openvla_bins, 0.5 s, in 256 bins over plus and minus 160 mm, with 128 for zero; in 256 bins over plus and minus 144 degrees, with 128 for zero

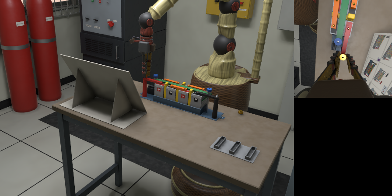R -9 -136 1645, -3 90 43, -36 39 -85, 22. Base. Camera 713, 2 -91 -42

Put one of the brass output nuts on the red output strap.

126 127 127 127 176 151 19 128 128 128
